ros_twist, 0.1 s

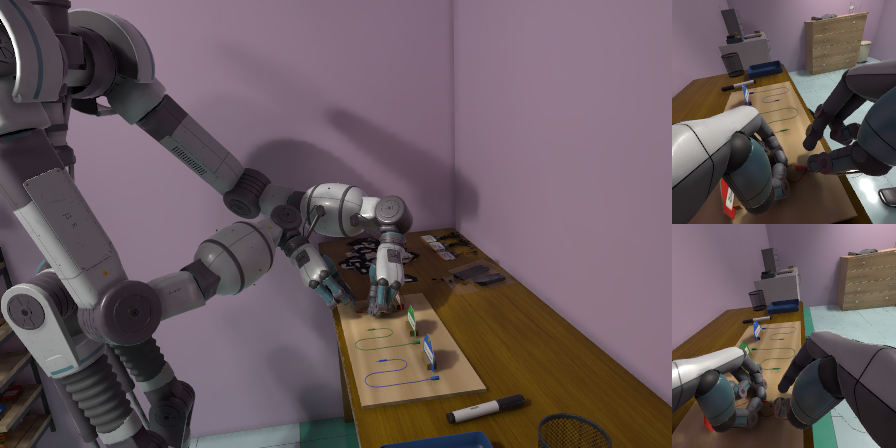R 555 56 48, 64 0 -77, 0 -100 0, 2, tips 22 40 152, 25 69 153, 9 55 92. L 608 60 8, -37 -9 -92, -27 96 1, 0, tips 21 -50 132, 28 -65 137, 9 -56 79. Base. Camera 622 -949 535, -8 96 -28, 99 6 -8

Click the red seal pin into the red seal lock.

right_twist: {linear: {x: 0.009, y: 0.009, z: -0.011}, angular: {x: 0.00, y: 0.00, z: 0.00}}
right_gripper: {position: 0.003}
right_thumb: {thumb_x: 0.000, thumb_y: 0.000, thumb_z: 0.000}
right_index: {index_x: 0.000, index_y: 0.000, index_z: 0.000}
right_middle: {middle_x: 0.000, middle_y: 0.000, middle_z: 0.000}
left_twist: {linear: {x: 0.000, y: 0.000, z: 0.000}, angular: {x: 0.00, y: 0.00, z: 0.00}}
left_gripper: {position: 0.000}
left_thumb: {thumb_x: 0.000, thumb_y: 0.000, thumb_z: 0.000}
left_index: {index_x: 0.000, index_y: 0.000, index_z: 0.000}
left_middle: {middle_x: 0.000, middle_y: 0.000, middle_z: 0.000}
cmd_vel: {linear: {x: 0.000, y: 0.000}, angular: {z: 0.00}}
